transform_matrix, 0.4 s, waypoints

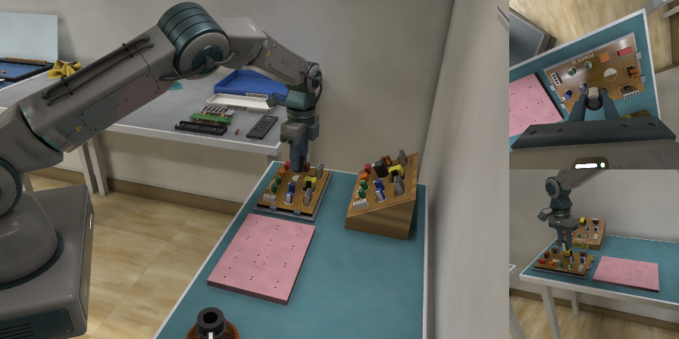R 671 231 98, -1 0 -100, 79 62 0, 28. Camera 307 -649 616, 24 84 -49, 96 -28 -2
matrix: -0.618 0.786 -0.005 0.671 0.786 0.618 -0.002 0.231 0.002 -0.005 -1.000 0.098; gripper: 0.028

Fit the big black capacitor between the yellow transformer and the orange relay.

matrix: -0.805 0.594 0.001 0.691 0.594 0.805 -0.001 0.276 -0.001 0.000 -1.000 0.089; gripper: 0.000
